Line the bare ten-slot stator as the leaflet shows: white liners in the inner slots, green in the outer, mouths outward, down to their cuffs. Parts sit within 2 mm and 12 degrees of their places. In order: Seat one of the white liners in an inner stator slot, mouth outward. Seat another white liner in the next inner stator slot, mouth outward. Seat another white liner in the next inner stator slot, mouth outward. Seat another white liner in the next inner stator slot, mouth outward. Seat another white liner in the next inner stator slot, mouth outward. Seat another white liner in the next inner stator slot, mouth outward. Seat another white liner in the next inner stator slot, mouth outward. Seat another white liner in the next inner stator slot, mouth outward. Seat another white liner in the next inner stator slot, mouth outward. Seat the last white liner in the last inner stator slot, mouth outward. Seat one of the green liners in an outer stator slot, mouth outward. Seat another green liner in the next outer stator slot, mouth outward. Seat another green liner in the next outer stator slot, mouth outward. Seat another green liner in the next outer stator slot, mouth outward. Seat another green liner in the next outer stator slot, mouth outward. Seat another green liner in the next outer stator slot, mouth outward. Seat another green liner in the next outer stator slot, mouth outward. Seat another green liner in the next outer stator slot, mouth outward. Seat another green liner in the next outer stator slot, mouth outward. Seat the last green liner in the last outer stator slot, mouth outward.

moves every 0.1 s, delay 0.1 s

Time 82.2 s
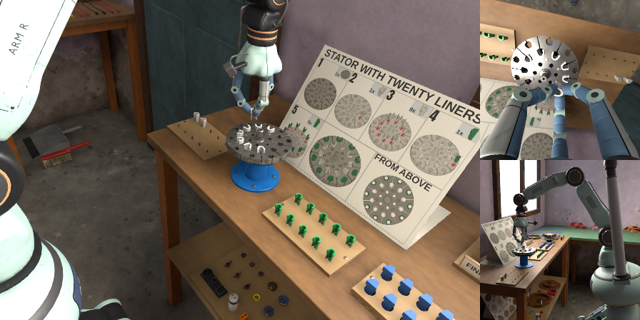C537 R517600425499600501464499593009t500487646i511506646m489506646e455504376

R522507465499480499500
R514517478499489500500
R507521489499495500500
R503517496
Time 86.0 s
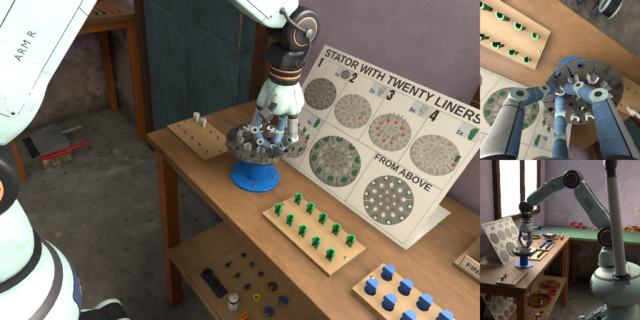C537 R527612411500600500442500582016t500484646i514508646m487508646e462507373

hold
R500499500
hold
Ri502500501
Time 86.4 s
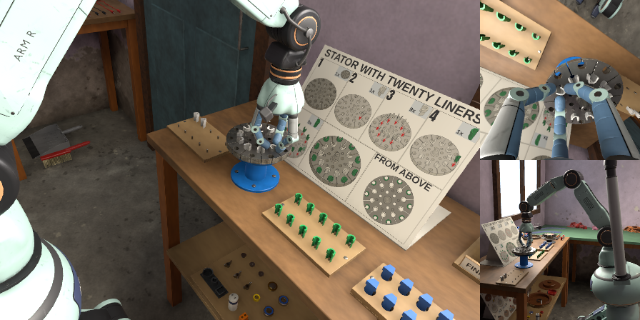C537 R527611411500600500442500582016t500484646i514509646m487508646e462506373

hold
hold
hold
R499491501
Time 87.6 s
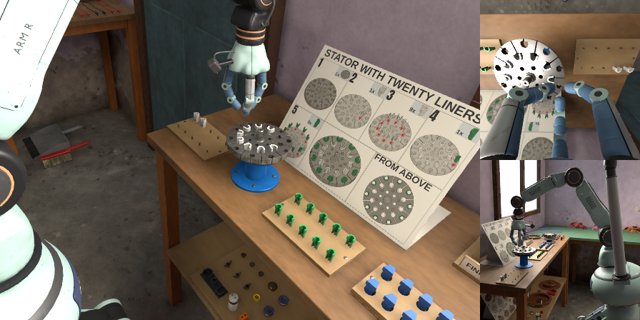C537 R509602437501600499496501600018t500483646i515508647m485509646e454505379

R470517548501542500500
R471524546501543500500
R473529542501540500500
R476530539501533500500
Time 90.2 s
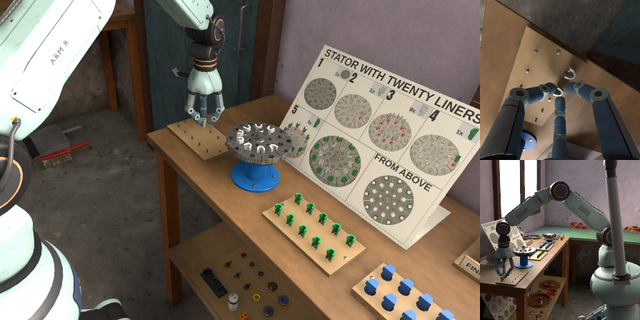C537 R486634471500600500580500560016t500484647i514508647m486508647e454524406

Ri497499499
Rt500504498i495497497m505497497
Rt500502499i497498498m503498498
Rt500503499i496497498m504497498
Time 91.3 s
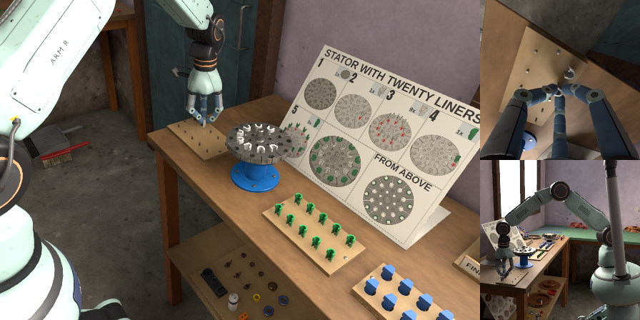C537 R486634471500600500580500560008t500488646i511506646m489506646e454524406

R502475497500497500500
R505463492500492500500
R513459483500481500500
R522462472499467500500
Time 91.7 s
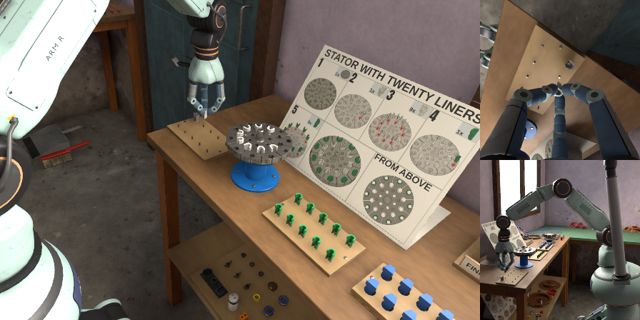C537 R488623469500600500576500565008t500488646i511505646m489506646e453519401

R526467466499457500500
R527470465499452500500
R527474465499450500500
R527478464499450500500
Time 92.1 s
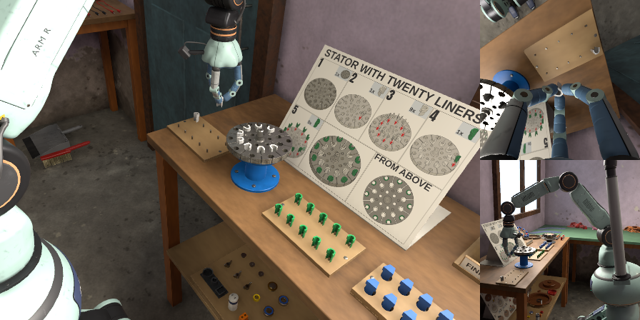C537 R499608456500600500526500597008t500488646i511505646m489506646e453510390

R528484463499450500500
R530491461499450500500
R532497459499450499500
R531500459499451499500
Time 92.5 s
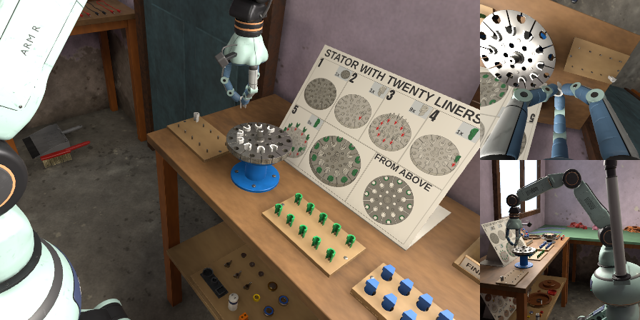C537 R512600440500600500451500587008t500488646i511505646m489506646e456507382

R530500461499456500500
R529500463499466500500
R523506470500478499500
R515515479500488499500
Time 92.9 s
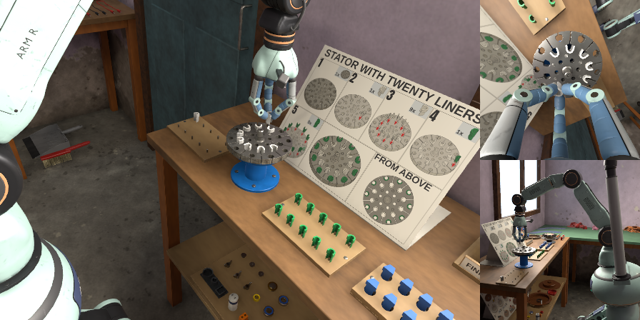C537 R526600423499600500409499541008t500488646i511505646m489506646e460507376

R508519489499495500500
R503516497
R501510499
R500505500500500499500
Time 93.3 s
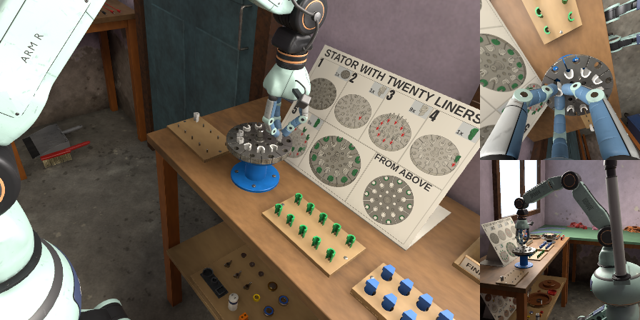C537 R530607417499600500405499531008t500488646i511505646m489506646e463509376

R500501500
hold
hold
hold
R500500500500499500500
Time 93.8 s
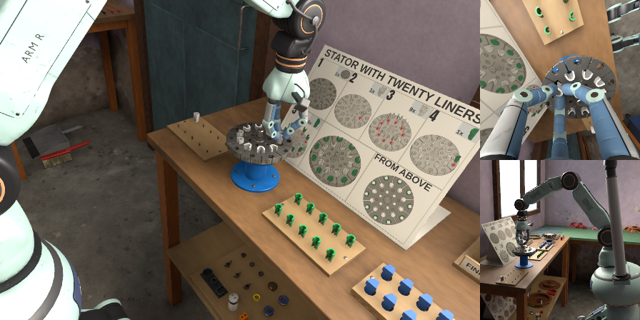C537 R530608417500600500405500531008t500488646i511505646m489506646e464509376

R501501500
R501502500
R500503500
R500503500
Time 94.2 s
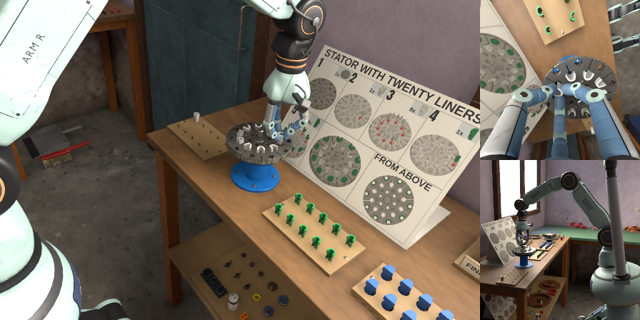C537 R531609417500600500405500530008t500488646i511505646m489506646e464509376

R500503500
R500502500
hold
hold
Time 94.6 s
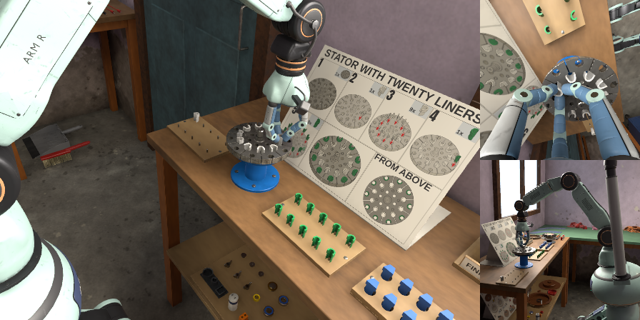C537 R530610417500600500405500530008t500488646i511505646m489506646e464509376

R500504500
R500507500t500501499i498499499m502499499
R500505499t500499500i501501500m499501500
R501502499t500497500i503502500m497502500
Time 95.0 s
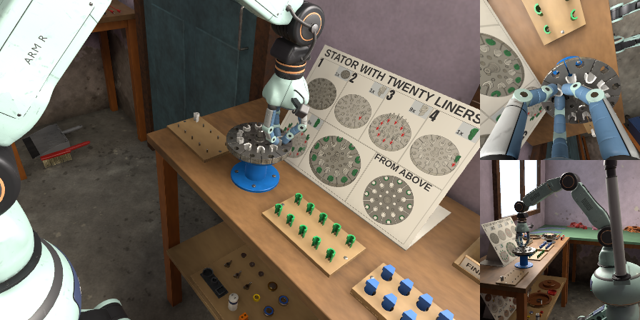C537 R530612417500600500405500530009t500487646i511506646m489506646e465510376

R502500499
R502500500t500497501i503502501
R501500500t500499500
hold
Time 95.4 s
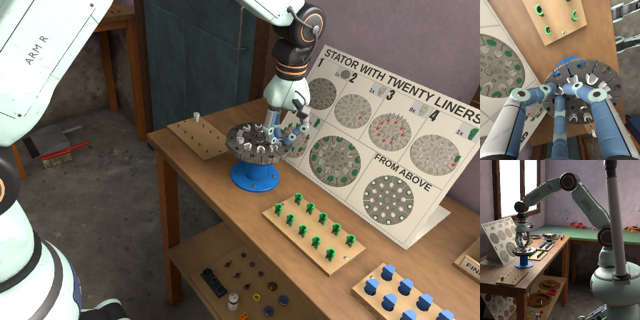C537 R531612417500600500405500530014t500484647i512507646m487507646e465510376

Ri503501501
hold
hold
R500492500t500498500i505502501m498501500
R497483503i506503501
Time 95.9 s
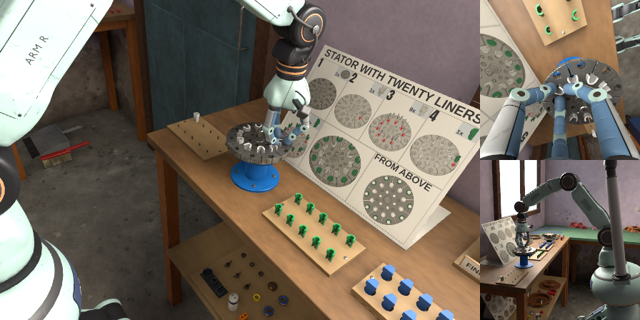C537 R531612417500600500405500530015t500484646i513508646m486508646e465510376

R487479516500506500500i503502500
R477481530500514500500i499500500
R470488540500527500500
R467496544500540500500
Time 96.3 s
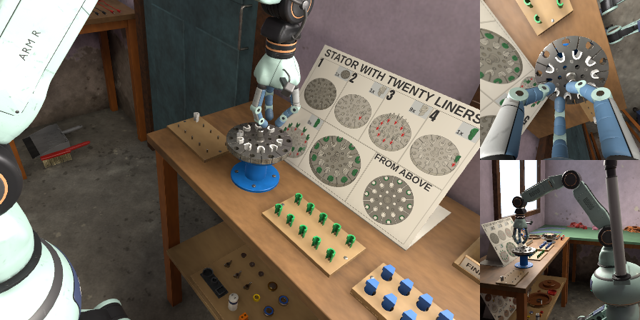C537 R524603426501600500410501544020t500483646i517510647m485509646e461507377

R467500544501547501500
R468501542501549501500
R467506542501551501500
R469511540501550500500
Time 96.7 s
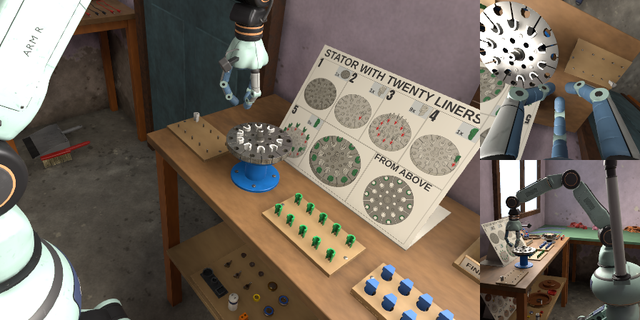C537 R509603444500600499461501592019t500483646i515509647m485509646e456508383

R470516540501551500500
R470520539501551501500
R470522538501551501500
R472522536501546500500
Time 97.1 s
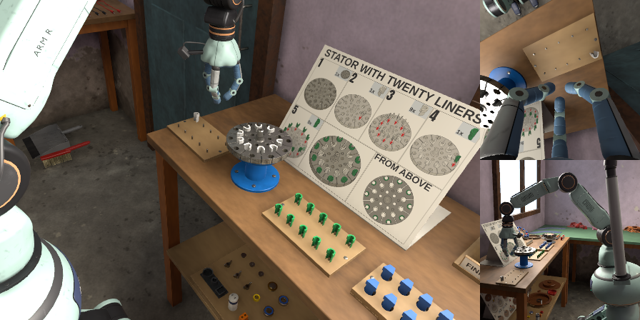C537 R495611461500600499536501593019t500483646i515509647m485509646e453512393

R473522535501537500500
R475523532501528500500
R482524523501517500500
R490524514501508500500
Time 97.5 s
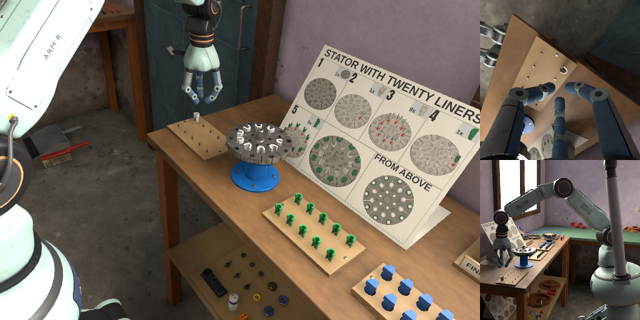C537 R483621475500600499577500564019t500483646i515509647m485509646e451519403

R495520506
R498514502
hold
R500502500
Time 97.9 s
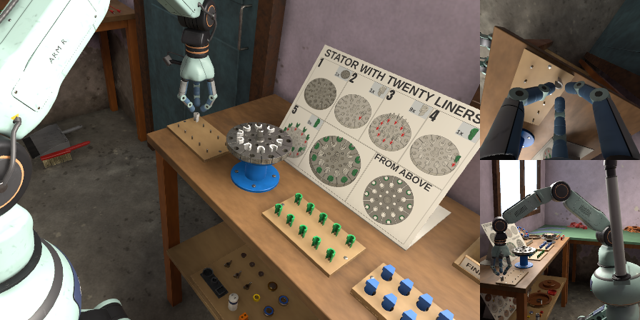C537 R481628478500600500580500560019t500483646i515509647m485509646e451524408

hold
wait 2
R500506500500501500500
R500512500
R501512500
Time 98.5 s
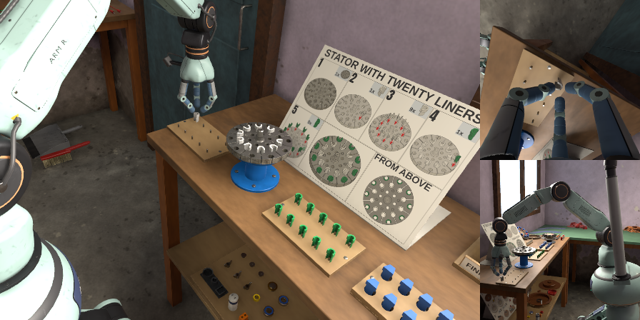C537 R481630478500600500580500560019t500483646i515509647m485509646e451524408

R501508500
R500504500
hold
hold
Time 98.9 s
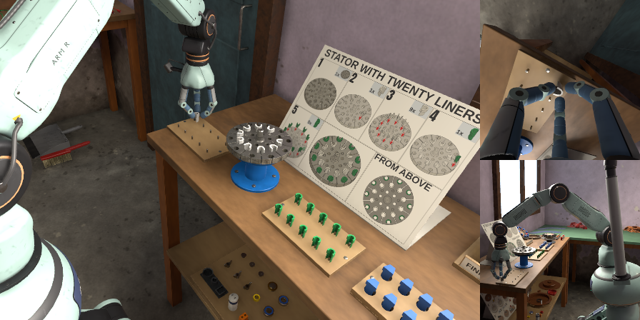C537 R481633478500600500580500560019t500483646i515509647m485509646e452526409

Rt500505500i495497500m504498500
hold
Rt500505500
Rt500503500i497498499m504498500
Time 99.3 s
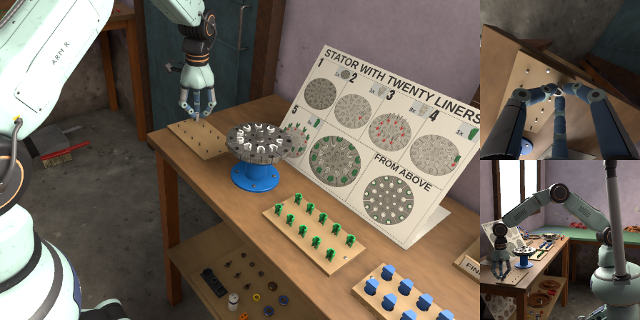C537 R481633478500600500580500560012t500487646i512507647m487507646e452526409

Rt500503498i495497497m504498498
hold
Rt500503499i495497498m504498498
hold
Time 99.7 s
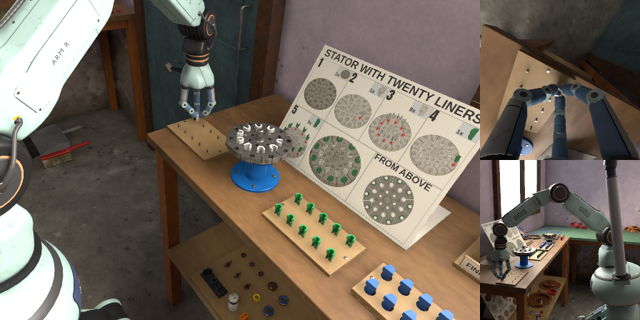C537 R481633478500600500580500560008t500488646i510506646m489506646e452526409

hold
Rt500503499
R500499500
R500491500
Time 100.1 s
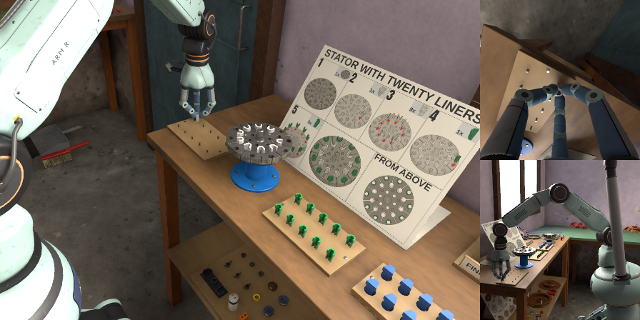C537 R481633478500600500580500560008t500489646i510506647m489506646e452526409

R501481499500499500500
R506469493500492500500
R512461486500482500500
R520466477499468500500
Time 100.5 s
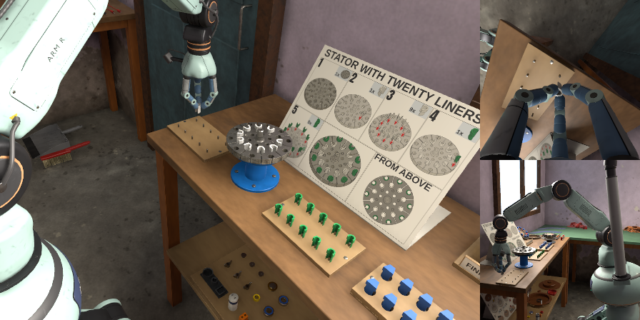C537 R483623476500600500574500567008t500489646i510506647m489506646e451522406

R526475470499456500500
R527480469499449500500
R525481470499447500500
R524483472499448500500
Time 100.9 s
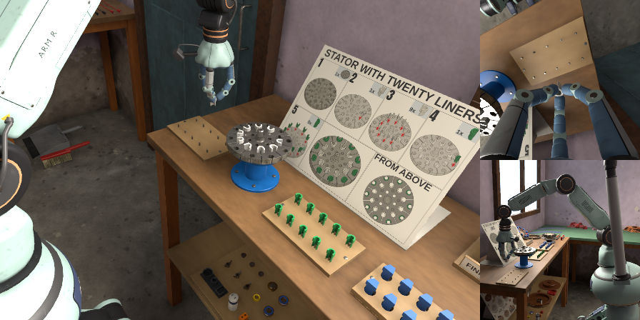C537 R494612464500600500517500599008t500489646i510506647m489506646e453515397

R525484472499447500500
R525485471499447500500
R524487471499449500500
R526490470500447499500
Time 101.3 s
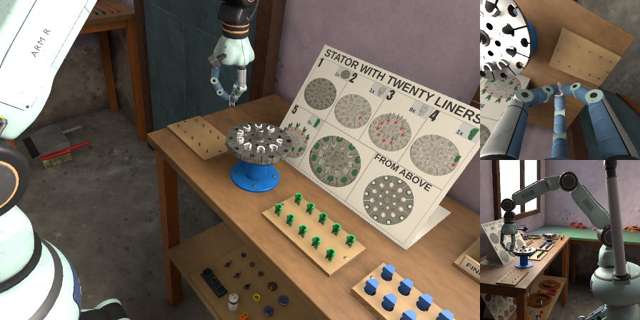C537 R505605452499600500442500581008t500489646i510506647m489506646e455511389

R527494469500447499500
R527497468499448500500
R527499468499450500500
R528500468499456499500
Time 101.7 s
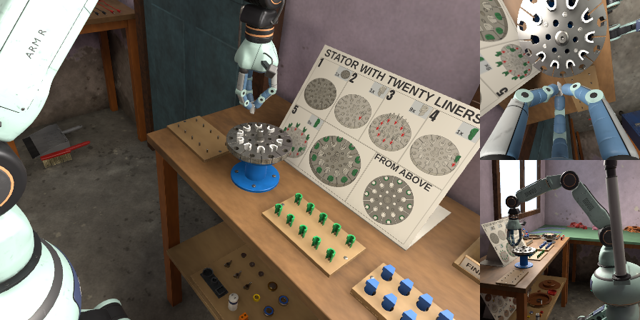C537 R517603438499600500401499515008t500489646i510506647m489506646e458509383

R527501468500465499500
R523505472500478500500
R518510479499489500500
R510513489499495499500
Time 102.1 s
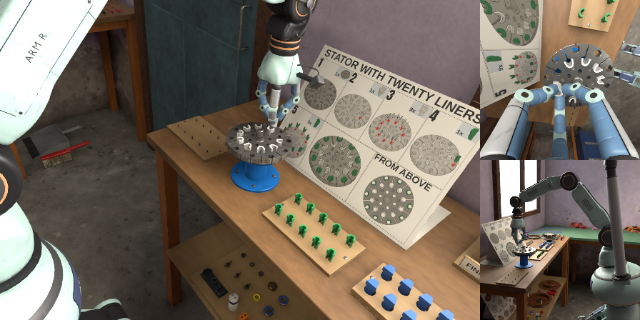C537 R528604426499600500404499471008t500489646i510506647m489506646e463509379

R504511496
R500507499
hold
hold
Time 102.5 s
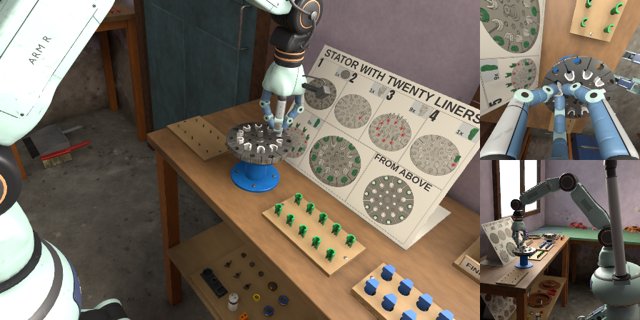C537 R530608424500600500405500469008t500489646i510506647m489506646e465511379

hold
hold
R501501500500498500500
R501501500500497500500
R500502500
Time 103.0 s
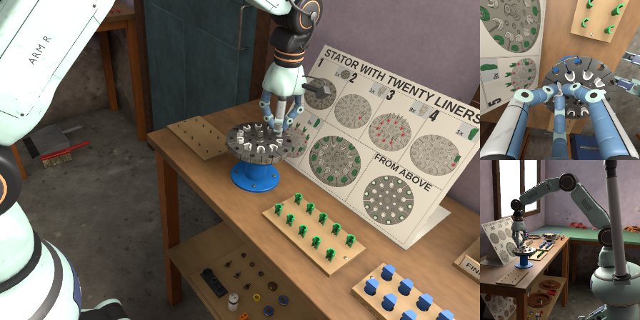C537 R530608424500600500406500467008t500489646i510506647m489506646e465511379

R500503500
R500503500
R500503500
hold
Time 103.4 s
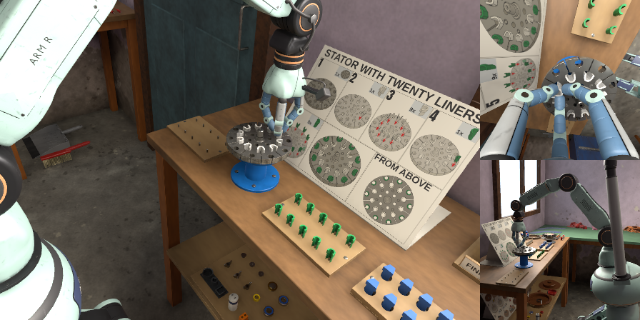C537 R530610424500600500406500466008t500489646i510506647m489506646e465511379

hold
hold
R500504500t500502499
R501507500t500499500i499499499m501500500
R501506500t500496500i502501500m499501500
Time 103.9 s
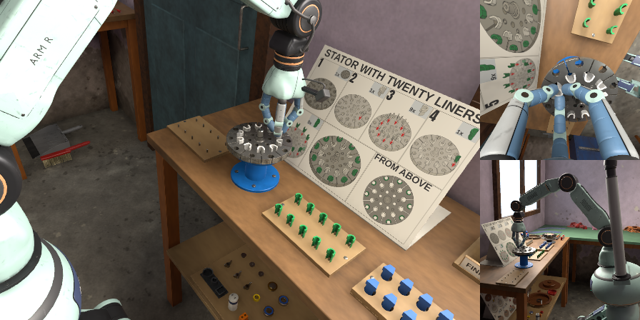C537 R530610424500600500406500466008t500489646i510506647m489506646e465512379

R501502501t500496500i503502500m498502500
R502500501t500496500i503502500m498502500
Rt500498500i503502500
R501500500i503502500
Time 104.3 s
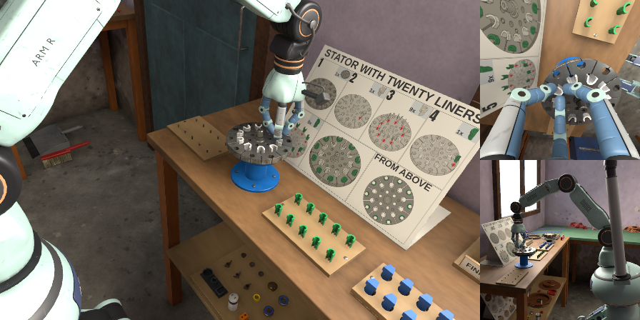C537 R531612424500600500406500466013t500485646i512507646m487508646e466512380

Rm499500500
Rt500501500i503501501
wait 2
R500492497t500498500i505502501m498501500
R500484492500503500500
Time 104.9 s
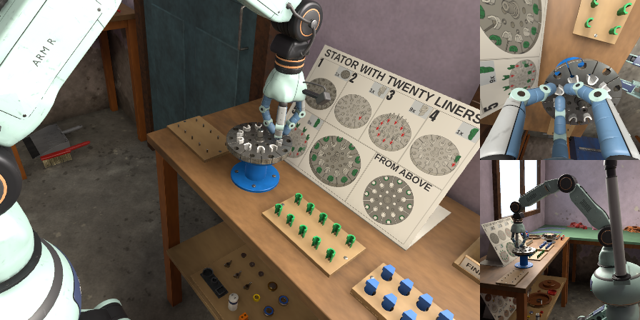C537 R531612424500600500406500466015t500485646i513508646m487508646e466513380

R499482480500517500500
R498485469500532500500i499500500
R499491468501544500500i498499500
R499497472501550500500
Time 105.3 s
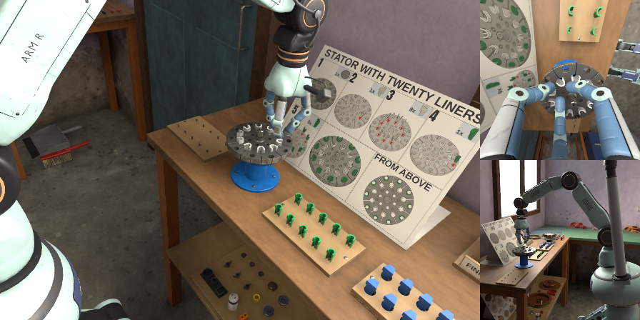C537 R531605416500600500400500491021t500483646i517510647m485509646e463508375

R499500474500553501500
R499500475500553501500
R499501475500553500500
R499500475499553500500
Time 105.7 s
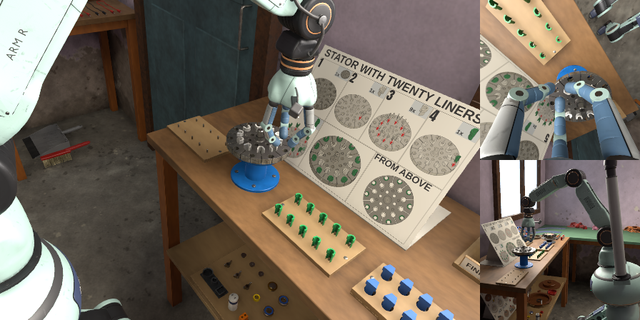C537 R531604404500600501424500565019t500483646i515509647m485509646e460504369

R498503476499553501500
R499507477500553501500
R499512480500553500500
R499518484500553500500
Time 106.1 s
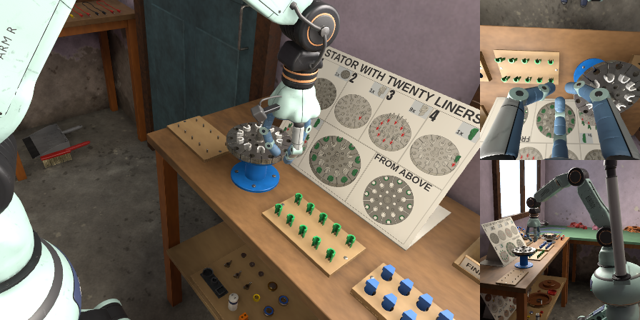C537 R531606393500600500494500600019t500483646i515509647m485509646e459503366

R500523488500551500500
R500527492500547500500
R499529494500536500500
R500527496500522500500
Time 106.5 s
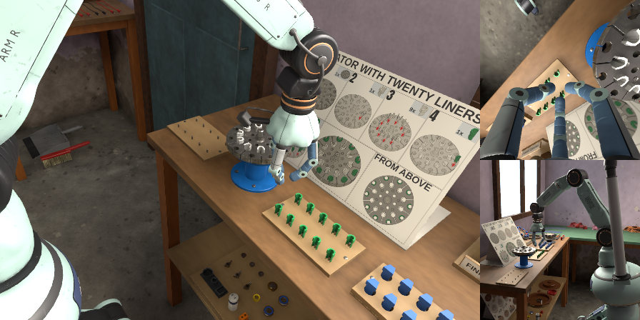C537 R531616388500600500565500576019t500483646i515509647m485509646e463504365

R499522497500510500500
R500515499
R500507500
hold
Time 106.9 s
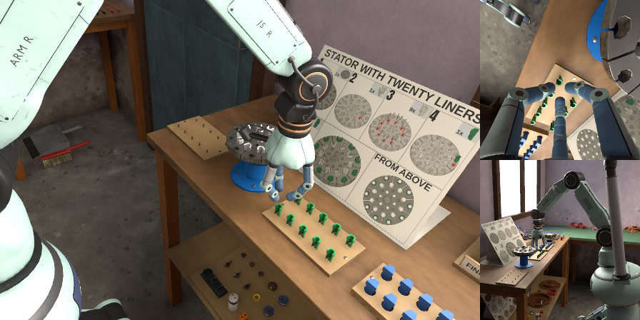C537 R531625386500600500579500561019t500483646i515509647m485509646e467508366

hold
hold
hold
R500505500
R501511500
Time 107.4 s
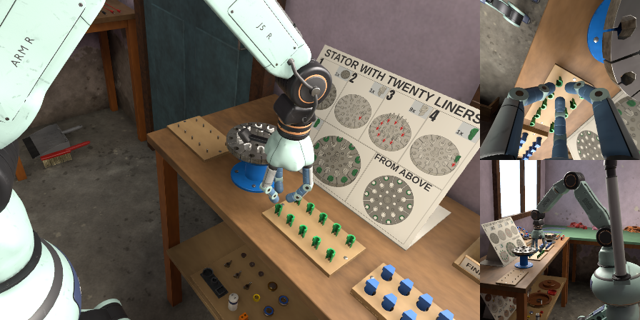C537 R530626386500600500579500561019t500483646i515509647m485509646e467508367

R501515500500501500500
R501516500
R500513500
R500508500
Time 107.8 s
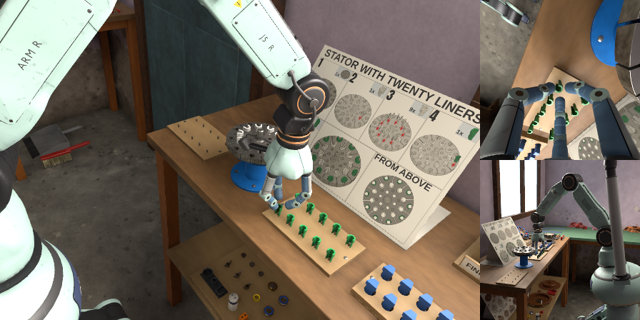C537 R531632386500600500580500560019t500483646i515509647m485509646e470510368

R500504500
hold
hold
hold
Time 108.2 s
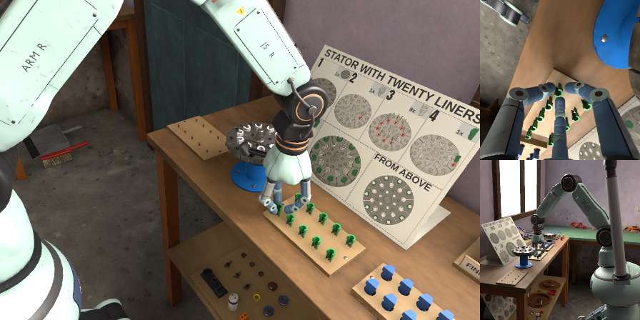C537 R531634386500600500580500560019t500483646i515509647m485509646e471511368

Rt500505500i496497500m503498500
hold
Ri495497500m504498500
Rt500504500i496498500m504498500
Rm504498500
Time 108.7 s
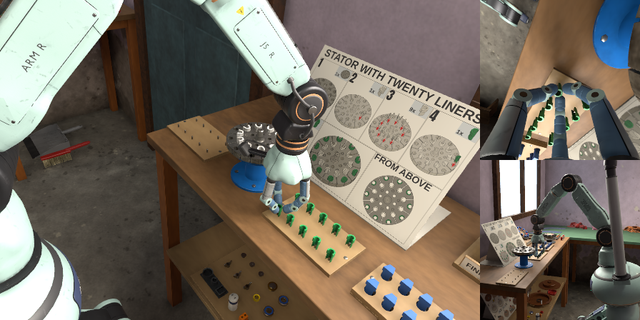C537 R531634386500600500580500560011t500487646i511506647m488507646e471511368

Rt500502499i496498498m502498499
Rt500504497i492496495m506496496
Ri493496495
Rt500506497i493496496m507496496
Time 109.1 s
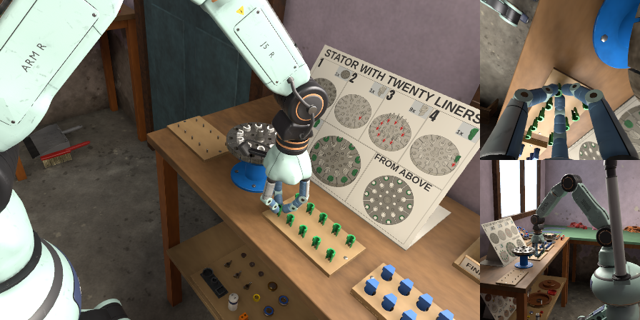C537 R531634386500600500580500560007t500488646i509505646m489506646e471511368

Rt500504499i497497499m504498499
Ri498497500m502498499
Ri498497499m502498499
R500494500t500505498i497496498
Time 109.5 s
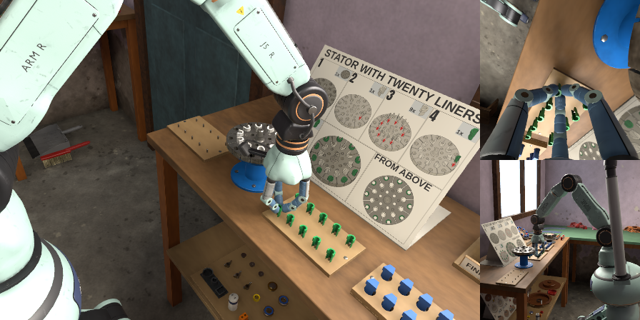C537 R531634386500600500580500560006t500489646i508505646m491506646e471511368

R500485500
R500473501500491500500
R500460503500476500500m503497498
R501457505500462500500
